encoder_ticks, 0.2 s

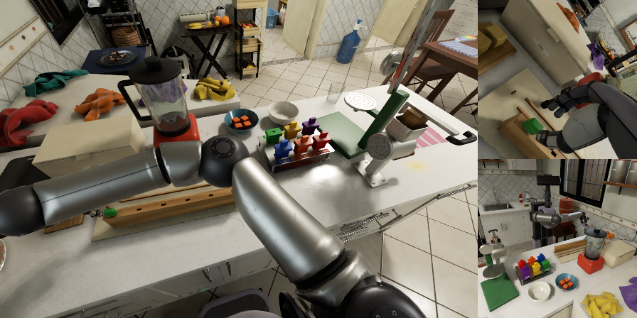R joints 99 -16 90 81 -117 -95 99, 420 246 132, 0 0 -100, 100 -6 1, 28, tips 12 19 105, 20 60 105, 5 59 105, -8 34 55. Torso joints 806. Base. Head -16 50. Camera 124 -21 564, 61 -18 -77, -28 -96 0
3179,1865,3067,2967,712,967,3171,28,12,19,105,20,60,105,5,59,105,-8,34,55,806,0,0,2048,1864,2622

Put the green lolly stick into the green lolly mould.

3154,1866,3033,2976,697,991,3195,28,12,19,105,20,59,105,5,60,105,-8,34,55,805,0,0,2048,1864,2621
